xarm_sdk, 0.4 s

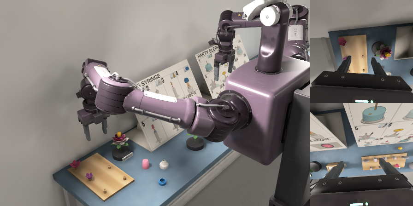R 478 -387 197, 0 0 -100, 3 -100 0, 110. L 563 329 163, 4 -2 -100, -15 -99 2, 61. Base. Camera -390 903 922, 63 -59 -50, -70 -72 -3
right.set_servo_cartesian([477.7, -387.4, 197.3, -179.8, 0.0, 1.5])
right.set_gripper_position(850)
left.set_servo_cartesian([563.4, 328.9, 163.2, 179.0, -2.7, -8.7])
left.set_gripper_position(472)
base.move(0.0, 0.0, 0.0)

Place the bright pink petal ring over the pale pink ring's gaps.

right.set_servo_cartesian([477.8, -387.5, 197.2, -179.8, 0.0, 1.5])
left.set_servo_cartesian([604.6, 407.0, 133.2, 179.9, 0.0, -3.1])
base.move(-0.2, 0.0, 0.0)
